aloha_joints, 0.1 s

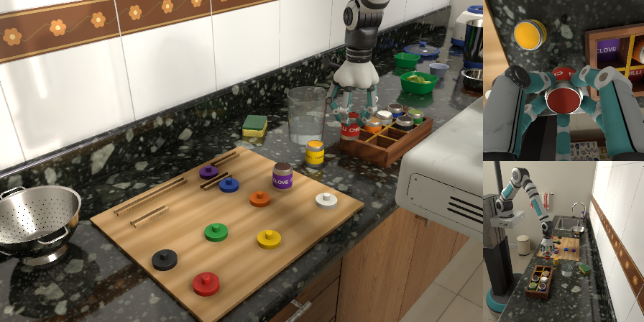R joints 29 38 108 1 33 121, 505 -240 993, 1 1 -100, -87 -49 -1, 42, tips 0 -29 147, 28 -9 147, 17 24 146, -17 23 147, -27 -9 147. Torso joints 842. Base. Camera -30 664 1463, 63 -60 -50, -70 -71 -3
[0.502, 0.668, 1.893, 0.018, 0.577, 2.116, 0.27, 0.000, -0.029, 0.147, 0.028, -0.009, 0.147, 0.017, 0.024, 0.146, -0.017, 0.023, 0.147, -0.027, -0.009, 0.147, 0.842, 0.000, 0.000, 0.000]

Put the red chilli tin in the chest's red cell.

[0.622, 0.705, 1.839, 0.005, 0.601, 2.032, 0.17, 0.000, -0.018, 0.142, 0.012, -0.004, 0.139, 0.008, 0.012, 0.139, -0.007, 0.009, 0.139, -0.012, -0.004, 0.140, 0.842, 0.000, 0.000, 0.000]
